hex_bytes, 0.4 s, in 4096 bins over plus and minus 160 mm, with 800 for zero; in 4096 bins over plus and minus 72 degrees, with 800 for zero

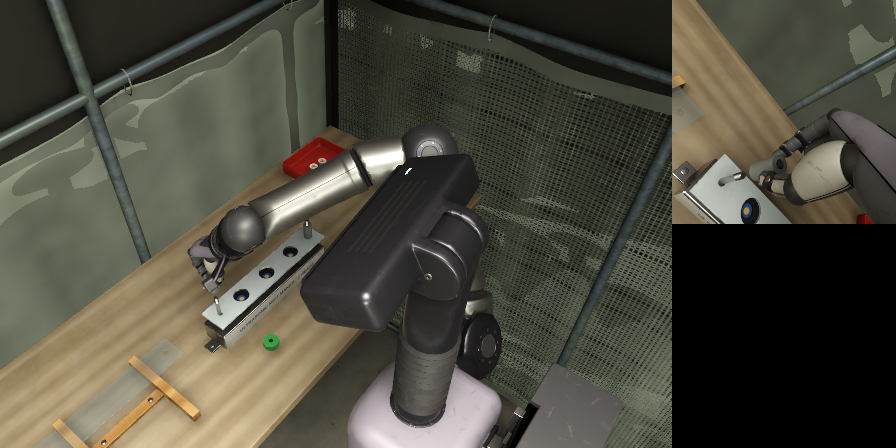R -229 811 676, 0 100 0, -80 0 60, 6, tips 13 26 104, 13 51 105, 6 38 53, -8 35 48. Base. Camera 977, -1 71 71, 100 1 0

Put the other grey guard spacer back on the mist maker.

80D7F08297FF800805FFF8008008008008008008008008008008107F2800800800
